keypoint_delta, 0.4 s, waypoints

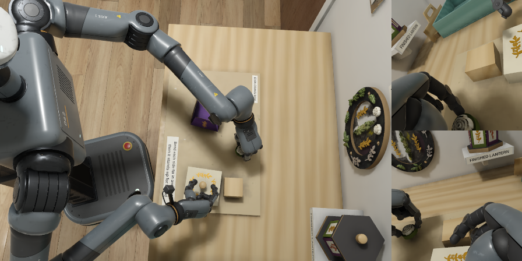R 37 1080 149, 18 68 71, 92 13 -36, 26, tips 17 17 123, 26 75 125, 6 44 75, -13 40 67. L 173 1132 283, 1 100 1, -47 0 88, 19, tips 16 -22 124, 26 -70 125, 6 -44 68, -13 -41 60. Base. Camera 1181, 1 96 29, 100 -1 0

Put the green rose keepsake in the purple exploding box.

R500500500t500500500i500500500m500500500r500500500 L470437536506500487491500513t503489498i499510498m500500496r500500498 B500500500
